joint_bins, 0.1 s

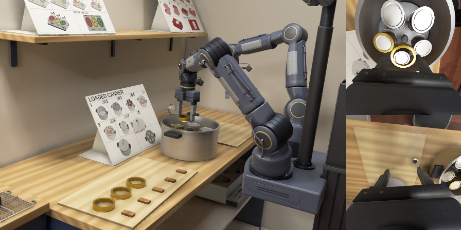R joints -15 13 -29 93 -14 72 -18, 431 -339 232, 0 0 -100, -17 99 0, 76. L joints -15 44 23 79 -34 74 120, 495 8 177, -1 0 -100, -96 30 1, 70. Torso joints 537. Base. Camera -241 1505 613, 46 -85 -25, -87 -49 7

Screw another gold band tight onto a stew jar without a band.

128 128 128 128 128 128 128 175 117 136 122 118 132 130 153 134 128 128 128 128
